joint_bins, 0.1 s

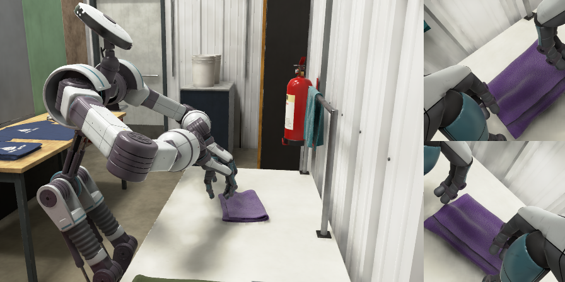R joints 96 48 -99 129 33 -67 73, 566 -55 888, -1 0 -100, 93 36 -1, 37, tips 21 29 153, 30 86 154, 5 87 154. L joints 70 51 -71 133 27 -88 76, 554 120 887, -3 1 -100, -100 -2 3, 37, tips 21 -29 153, 30 -87 155, 6 -87 154. Torso joints 489. Base. Camera 746 -1490 1502, -14 96 -26, 99 15 0

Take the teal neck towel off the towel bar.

128 128 128 128 128 128 128 80 128 128 128 128 128 128 128 128 128 128 128 128 128 128 128 128 80 128 128 128 128 128 128 128 128 128 128 125 136 128
